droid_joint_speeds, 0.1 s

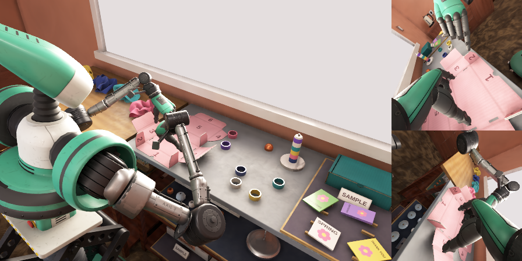R joints 43 47 -30 132 68 -77 -37, 439 -86 925, 42 -1 -91, 4 100 0, 66, tips 17 -8 124, 15 102 125, 6 44 74, -10 40 66, -21 39 59. L joints 60 20 -33 86 73 -93 -51, 546 51 895, 7 -2 -100, 4 100 -2, 72, tips 15 12 123, 15 -106 124, 7 -44 74, -10 -41 66, -22 -39 59. Torso joints 200. Base. Camera -201 -716 1590, 65 52 -56, 63 -78 0

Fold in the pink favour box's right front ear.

[0.00, 0.00, 0.00, 0.00, 0.00, 0.00, 0.00, 0.25, 0.000, 0.000, 0.000, 0.000, 0.000, 0.000, 0.000, 0.000, 0.000, 0.000, 0.000, 0.000, 0.000, 0.000, 0.000, 0.00, 0.00, 0.00, 0.00, 0.00, 0.00, 0.00, 0.25, 0.000, 0.000, 0.000, 0.000, 0.000, 0.000, 0.000, 0.000, 0.000, 0.000, 0.000, 0.000, 0.000, 0.000, 0.000, 0.000, 0.000, 0.000, 0.00]
